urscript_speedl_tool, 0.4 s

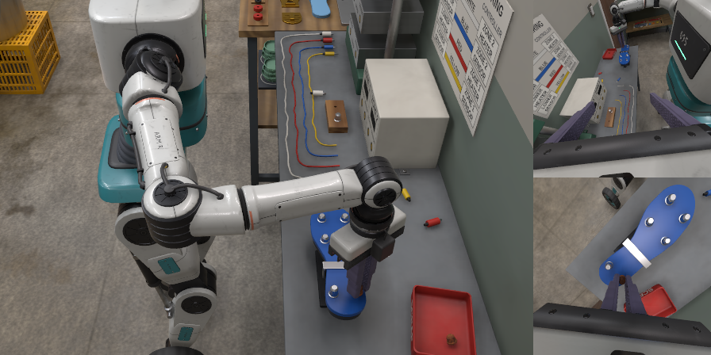R 166 853 621, 0 100 0, 79 0 61, 14. L 24 594 1314, 24 66 -72, -97 11 -22, 128. Base. Camera 956, 0 69 73, 100 0 0

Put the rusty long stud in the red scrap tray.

speedl(in_tool([-0.023, 0.026, -0.033, 0.08, -0.18, 0.07]), a=5) # right
rq_move(255) # right
speedl(in_tool([0.000, 0.000, 0.000, 0.00, 0.00, 0.00]), a=5) # left
rq_move(0) # left
set_base([0.000, 0.000, 0.000])
